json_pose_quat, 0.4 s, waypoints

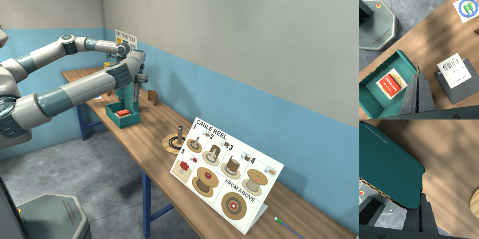R 677 -93 182, -16 -9 -98, 49 -87 0, 2. L 683 140 181, -15 9 -98, 54 84 0, 2. Base. Camera 95 -1136 755, 59 63 -51, 76 -64 8
{"right": {"position": [0.677, -0.093, 0.182], "rotation": [0.022, 0.963, 0.254, -0.088], "gripper": 0.002}, "left": {"position": [0.683, 0.140, 0.181], "rotation": [0.085, -0.281, -0.956, -0.023], "gripper": 0.002}, "base": [0.000, 0.000, 0.000]}

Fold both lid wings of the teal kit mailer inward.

{"right": {"position": [0.671, -0.081, 0.181], "rotation": [0.009, 0.993, 0.089, -0.081], "gripper": 0.000}, "left": {"position": [0.676, 0.128, 0.180], "rotation": [0.081, -0.117, -0.990, -0.010], "gripper": 0.000}}
